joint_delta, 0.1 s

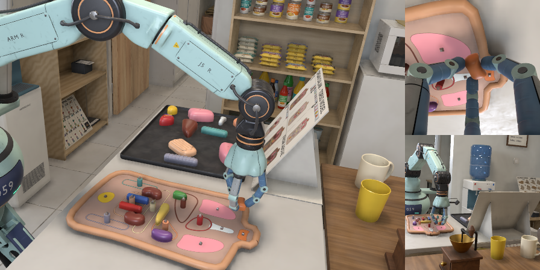R joints -6 53 59 -1 60 49, 624 75 65, -2 0 -100, 74 -67 -2, 25, tips 0 -19 146, 18 11 146, -18 10 146. Torso joints 255. Base. Camera 679 -677 582, -18 88 -43, 97 24 8

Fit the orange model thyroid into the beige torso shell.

R533525459502512582485t500504499i491495496m506497498
